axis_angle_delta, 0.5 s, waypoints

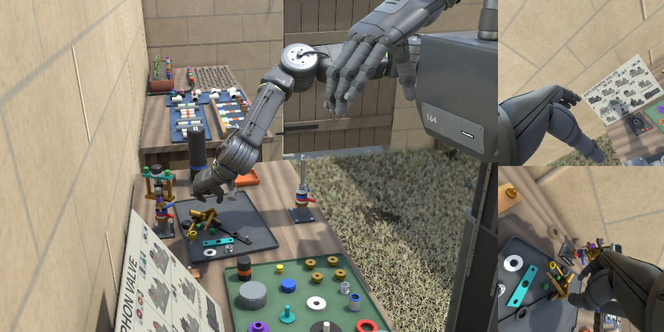R 625 -231 979, -25 -44 -86, 88 -47 -1, 15, tips 13 20 104, 13 59 105, 5 37 63, -8 34 55, -18 33 50. L 543 341 1383, 0 0 -100, -100 0 0, 81, tips 13 10 103, 18 -89 104, 3 -90 105, -11 -90 102, -24 -88 86. Base. Camera 818 777 1522, -26 -88 -40, -96 29 -3

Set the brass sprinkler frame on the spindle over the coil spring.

right position: 1.3 -0.9 -3.7; rotation: -0.78 0.40 -0.48 6.2; gripper: 1.5; thumb: 0.0 -0.1 0.0; index: 0.0 0.0 0.0; middle: 0.0 0.1 0.0; ring: 0.0 0.0 -0.1; little: 0.0 0.0 -0.1
left position: 0.0 0.0 0.0; rotation: -0.71 0.69 -0.11 0.1
base: 0.0 0.0 0.0
